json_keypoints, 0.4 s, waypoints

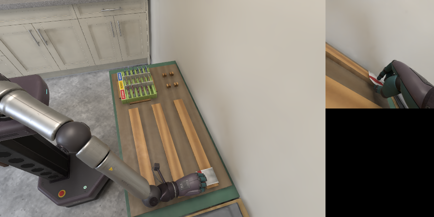R 747 -418 43, 70 1 -72, 72 0 70, 5, tips 15 32 125, 15 61 126, 6 43 74, -10 40 66, -21 39 60. Base. Camera 519 -515 808, 18 54 -82, 96 -26 3
{"arm": {"points": [663.0, -419.3, 128.7, 737.6, -418.2, 33.8, 755.7, -418.1, 51.4], "thumb": [15.3, 32.1, 124.5], "index": [15.5, 61.2, 126.2], "middle": [6.0, 43.4, 73.9], "ring": [-9.8, 40.1, 66.1], "little": [-21.4, 38.8, 59.5]}, "base": [0.0, 0.0, 0.000]}

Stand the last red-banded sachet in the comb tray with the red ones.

{"arm": {"points": [664.0, -419.0, 140.8, 740.4, -417.9, 47.7, 754.8, -417.9, 61.7], "thumb": [16.3, 43.5, 121.3], "index": [17.7, 49.0, 122.1], "middle": [6.0, 43.4, 71.0], "ring": [-9.8, 40.1, 63.6], "little": [-20.4, 38.8, 56.5]}, "base": [-0.2, -0.1, 0.000]}
